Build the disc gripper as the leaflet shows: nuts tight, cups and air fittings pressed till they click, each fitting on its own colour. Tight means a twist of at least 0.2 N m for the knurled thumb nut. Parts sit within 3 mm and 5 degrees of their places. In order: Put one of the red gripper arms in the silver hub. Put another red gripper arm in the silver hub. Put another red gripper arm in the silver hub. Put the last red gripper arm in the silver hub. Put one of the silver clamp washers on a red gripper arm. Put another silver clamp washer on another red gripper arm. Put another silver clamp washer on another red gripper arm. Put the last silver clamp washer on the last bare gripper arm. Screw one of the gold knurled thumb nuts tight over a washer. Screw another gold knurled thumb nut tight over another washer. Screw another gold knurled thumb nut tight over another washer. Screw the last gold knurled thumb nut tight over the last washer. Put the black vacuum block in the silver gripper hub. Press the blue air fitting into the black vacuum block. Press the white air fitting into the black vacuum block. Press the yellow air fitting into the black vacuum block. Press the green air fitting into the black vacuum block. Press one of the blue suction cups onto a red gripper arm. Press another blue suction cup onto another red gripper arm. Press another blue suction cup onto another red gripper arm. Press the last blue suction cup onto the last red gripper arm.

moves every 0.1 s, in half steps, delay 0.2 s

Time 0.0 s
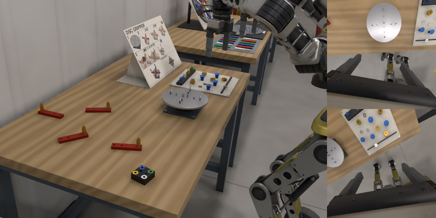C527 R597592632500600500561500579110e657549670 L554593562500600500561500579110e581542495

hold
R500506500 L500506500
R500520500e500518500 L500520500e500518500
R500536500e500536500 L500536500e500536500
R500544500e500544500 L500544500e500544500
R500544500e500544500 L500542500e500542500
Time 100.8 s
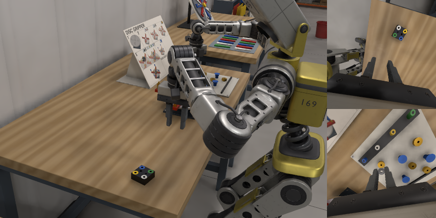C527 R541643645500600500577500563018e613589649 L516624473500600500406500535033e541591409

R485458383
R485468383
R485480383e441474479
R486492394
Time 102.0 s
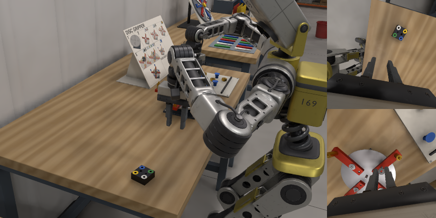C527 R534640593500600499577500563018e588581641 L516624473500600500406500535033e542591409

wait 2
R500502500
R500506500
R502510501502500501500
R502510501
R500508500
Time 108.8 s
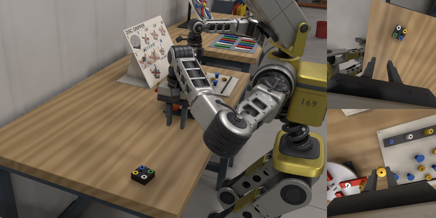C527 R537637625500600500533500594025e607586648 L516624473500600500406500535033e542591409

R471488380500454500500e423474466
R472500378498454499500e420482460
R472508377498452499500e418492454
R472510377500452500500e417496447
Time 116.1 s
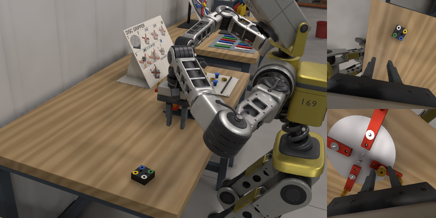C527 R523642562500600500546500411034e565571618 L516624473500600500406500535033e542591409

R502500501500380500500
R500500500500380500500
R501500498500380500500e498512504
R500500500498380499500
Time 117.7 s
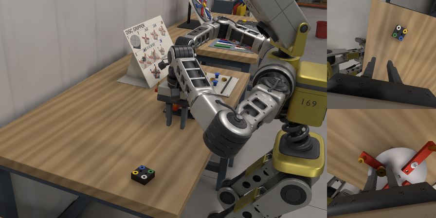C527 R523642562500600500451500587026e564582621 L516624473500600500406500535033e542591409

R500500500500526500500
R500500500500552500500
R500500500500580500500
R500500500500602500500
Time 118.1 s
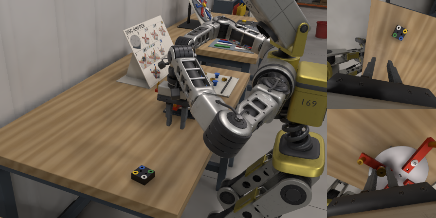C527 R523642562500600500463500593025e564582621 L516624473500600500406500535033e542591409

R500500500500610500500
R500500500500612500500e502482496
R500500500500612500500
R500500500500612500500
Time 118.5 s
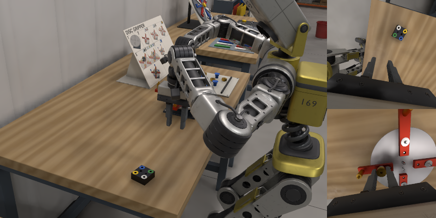C527 R523642562500600500536500593025e564581621 L516624473500600500406500535033e542591409

R500500500500612500500
R500500500500612500500
R500500500500614500500e501482494
R500500500500614500500
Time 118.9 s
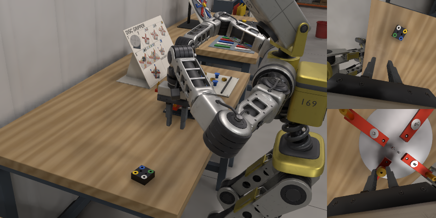C527 R523642562500600500594500535025e564578620 L516624473500600500406500535033e542591409

R500500500500612500500
R500500500500612500500
R500500500500612500500e502480492
R500500500500612500500
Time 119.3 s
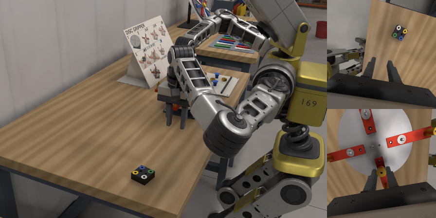C527 R523642562500600500589500454025e565575619 L516624473500600500406500535033e542591409

R500500500500612500500
R500500500500612500500
R500500500500612500500e503478490
R500500500500612500500
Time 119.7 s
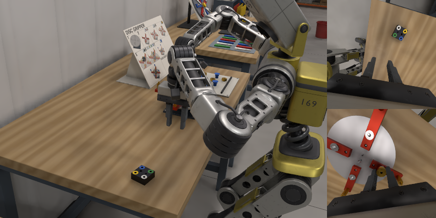C527 R523642562500600500525500403025e565571618 L516624473500600500406500535033e542591409

R501500498500612500500
R501500498500612500500
R501500498500612500500e503474486
R501500498500612500500
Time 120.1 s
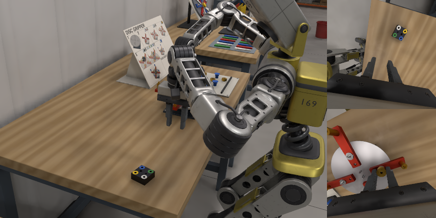C527 R523642562500600500444500417025e566566616 L516624473500600500406500535033e542591409

R500500500500612500500
R500500500500610500500
R501500498500592500500
R501500498500568500510
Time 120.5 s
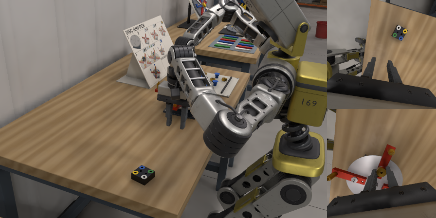C527 R523642562500600500401500486025e566561613 L516624473500600500406500535033e542590409

R501500498500538500509
hold
hold
hold
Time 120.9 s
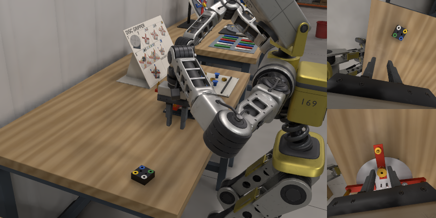C527 R523642562500600500404500528034e567558611 L516624473500600500406500535033e542590409

hold
R497500501500468500500
R497500501500434500500
R500500500500406500500
R500500500500390500500e497520514
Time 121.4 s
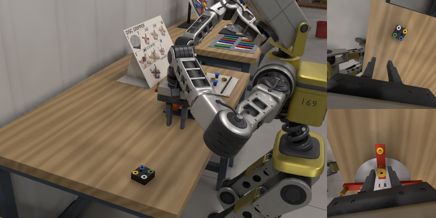C527 R523642562500600500401500512034e567559611 L516624473500600500406500535033e542590409

R500500500500382500500
R500500500500380500500
R500500500500380500500
R500500500500380500500
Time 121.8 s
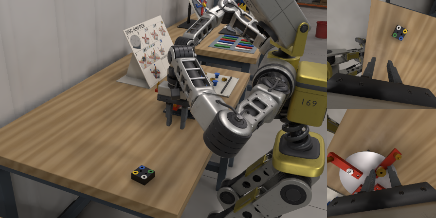C527 R523642562500600500424500435034e566563614 L516624473500600500406500535033e542590409

R500502500500380500500
R499502502500380500500e500516509
R500500500500380500500
R500498500498382499500
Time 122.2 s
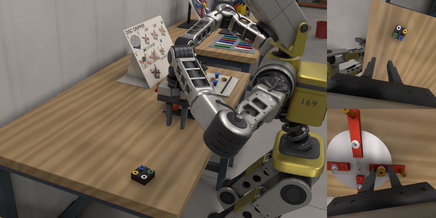C527 R523643562500600500503500400034e565569617 L516624473500600500406500535033e542590409

R500500500498382499500
R500500500499380502500
R500500500500380500500e498512504
R500502500500380500500
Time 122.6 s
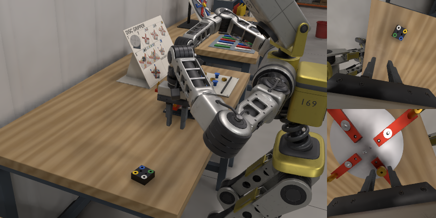C527 R523642562500600500579499439034e565573619 L516624473500600500406500535033e542591409

R500500500500380500500
R500500500500380500500
R500500500500380500500
R500500500500380500500e499510502
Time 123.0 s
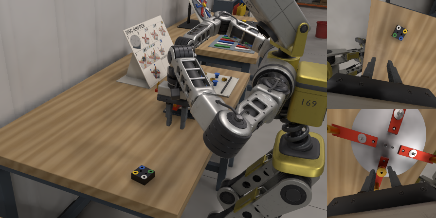C527 R523642562500600500597500525034e564577620 L516624473500600500406500535033e542591409

R500500500500380500500
R500500500500380500500
R500500500500380500500
R500500500500384500500e499508502
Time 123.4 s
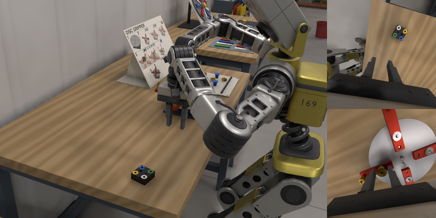C527 R523642562500600500541500591034e564580620 L516624473500600500406500535033e542591409

R500500500500398500500
R500502500500420500466
R500502500500454500500
hold
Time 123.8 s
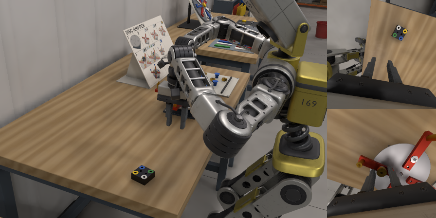C527 R523642562500600500463500593034e564582621 L516624473500600500406500535033e542591409

R500500500
R500500500500506500500
R500500500500526500500
R500500500500552500500
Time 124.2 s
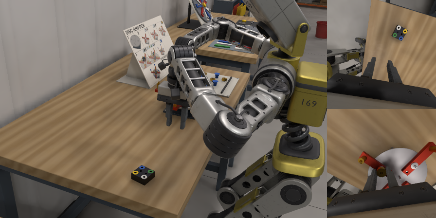C527 R523643562500600500452500587026e564583621 L516624473500600500406500535033e542591409

R500500500500580500500
R500500500500602500500e503484499
R500500500500610500500
R500500500500612500500
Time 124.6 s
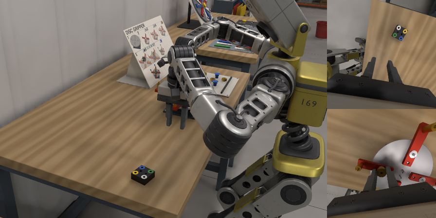C527 R523643562500600500496500600026e564583621 L516624473500600500406500535033e542591409

R500500500500612500500
R500500500500612500500e502484496
R500500500500612500500
R500500500500612500500
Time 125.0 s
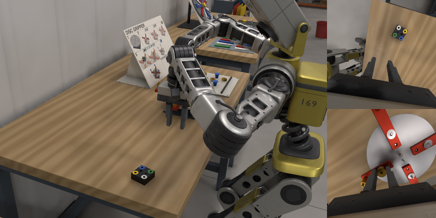C527 R523643562500600500571500570026e564580621 L516624473500600500406500535033e542591409

R498500499500612500500
R498500499500612500500
R498500499500612500500e501482494
R498500499500612500500
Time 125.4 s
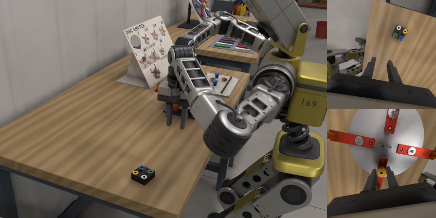C527 R523643562500600500600500494026e564577620 L516624473500600500406500535033e542591409

R498500499500614500500
R498500499500614500500e502480492
R498500499500612500500
R498500499500612500500
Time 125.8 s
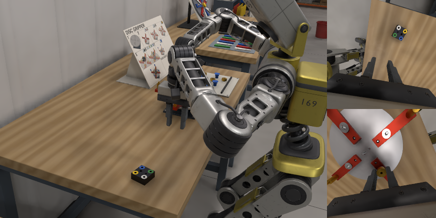C527 R523643562500600500562500421026e565573619 L516624473500600500406500535033e542591409

R498500499500612500500
R498500499500612500500e503478490
R497500501500612500500
R497500501500612500500
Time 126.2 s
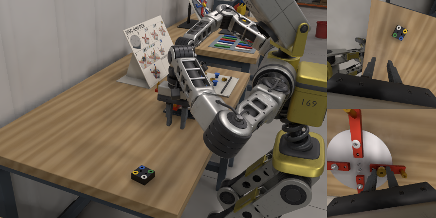C527 R523643562500600500483500401026e565570617 L516624473500600500406500535033e542591409

R497500501500612500500
R497500501500612500500e504472484
R497500501500612500500
R497500501500610500500
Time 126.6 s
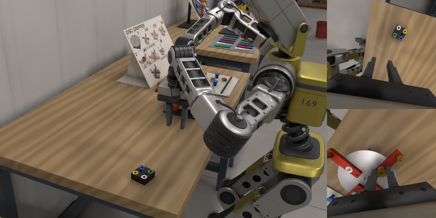C527 R523643562500600500415500447026e566565615 L516624473500600500406500535033e542591409

R499500502500592500500
R499500502501568498510
R499500502501538498508
hold
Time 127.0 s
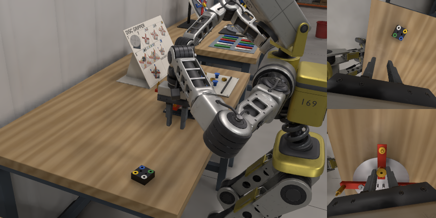C527 R523643562500600499401500517026e567559612 L516624473500600500406500535033e542591409

hold
hold
hold
R500500500500468500500
R500500500500434500500
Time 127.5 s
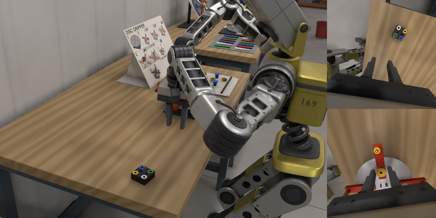C527 R523643562501600500404501527034e567558611 L516624473500600500406500535033e542591409

R500500500500408500500
R501500498499390502500
R500500500499382502500
R500500500500380500500
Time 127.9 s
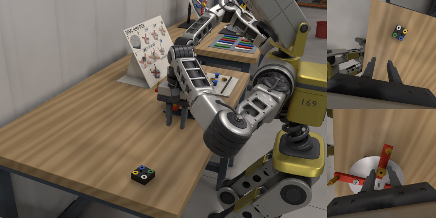C527 R523643562500600500403500475034e566561613 L516624473500600500406500535033e542591409

R500500500500380500500e496522509
R500500500500380500500
R500500500500380500500
R500502500500380500500
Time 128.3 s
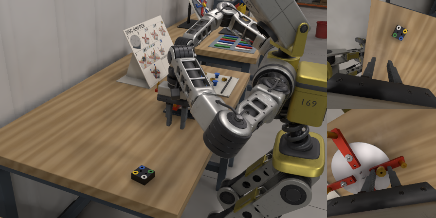C527 R523643562500600500459500409034e566567616 L516624473500600500406500535033e542591409

R500502500500380500500e497516505
R500500500500380500500
R498500499499380502500
R500500500498382499500
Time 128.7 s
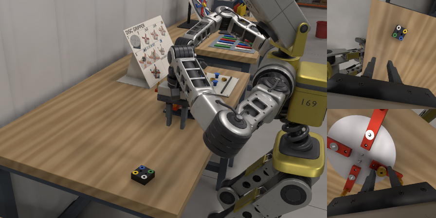C527 R523643562500600500546500411034e565572618 L516624473500600500406500535033e542591409

R500500500500382500500
R500500500500380500500e498512504
R500500500500380500500
R500500500500380500500
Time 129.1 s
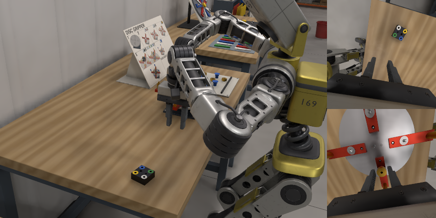C527 R523643562500600500598500480034e564576620 L516624473500600500406500535033e542591409

R500500500500380500500
R500500500500380500500e499510502
R500500500500380500500
R500500500500380500500
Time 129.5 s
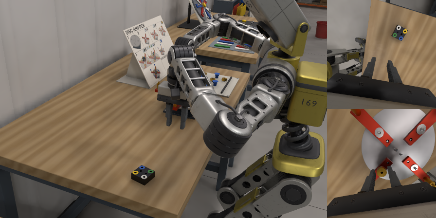C527 R523643562500600500577500564034e564579620 L516624473500600500406500535033e542590409

R500500500500380500500
R500500500500384500500
R500502500500398500500e498506499
R500500500500420500466
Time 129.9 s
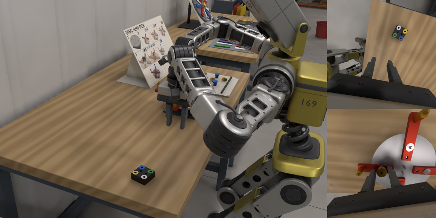C527 R523643562500600500498500600034e564582621 L516624473500600500406500535033e542591409

R500500500500454500500
hold
hold
R500500500500504500500
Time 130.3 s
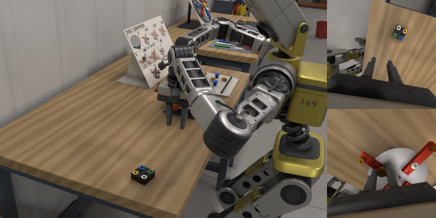C527 R523643562500600500451500587026e564583621 L516624473500600500406500535033e542591409

R500500500500526500500
R500500500500552500500
R500500500500582500500
R501500498500602500500e503484499
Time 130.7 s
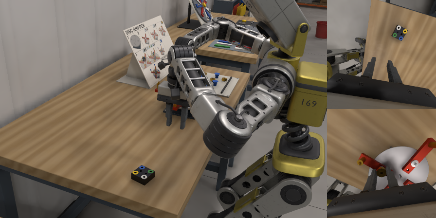C527 R523643562500600500463500593026e564583621 L516624473500600500406500535033e542591409

R501500498500610500500
R501500498500612500500
R501500498500612500500
R501500498500612500500
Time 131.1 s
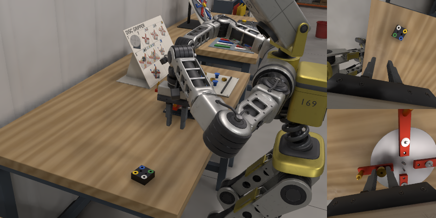C527 R523643562500600500537500593026e564581621 L516624473500600500406500535033e542591409

R501500498500612500500e499484493
R501500498500612500500
R499500497500612500500
R499500497500612500500
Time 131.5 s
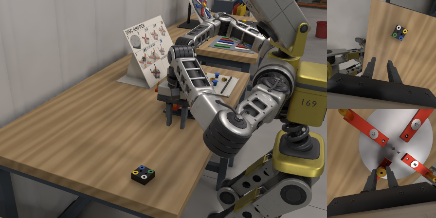C527 R523643562500600500594500535026e564578620 L516624473500600500406500535033e542591409

R499500497498612499500e501484494
R499500497498612499500
R499500497500612500500
R499500497500612500500
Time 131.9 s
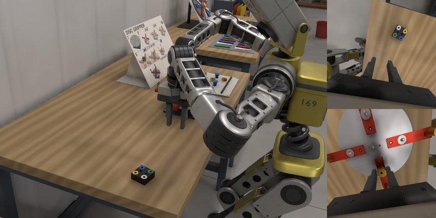C527 R523643562500600500589500454026e565575620 L516624473500600500406500535033e542591409

R499500497500612500500
R498500499500612500500e501478489
R498500499500612500500
R498500499500612500500
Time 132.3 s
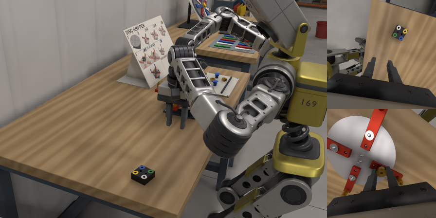C527 R523643562500600500525500403026e565572618 L516624473500600500406500535033e542591409

R498500499500612500500
R498500499500612500500
R498500499500612500500e503474486
R498500499500612500500
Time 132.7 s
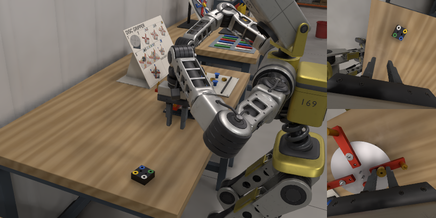C527 R523643562500600500445500417026e565568617 L516624473500600500406500535033e541591409

R498500499500614500500
R498500499500610500500
R500500500500590500500
R500500500500568500510
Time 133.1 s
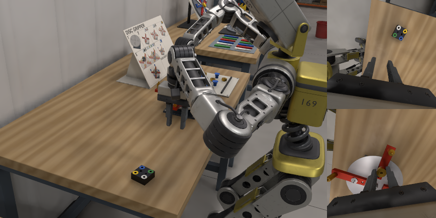C527 R523643562500600500401500486026e566563614 L516624473500600500406500535033e542591409

R500500500500538500508
hold
hold
hold
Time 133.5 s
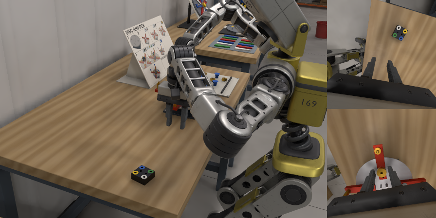C527 R523643562500600500404500528034e567559612 L516624473500600500406500535033e542591409

hold
R500500500500472500500
R500500500500440500500
R500500500500412500500
R499500502500396500500
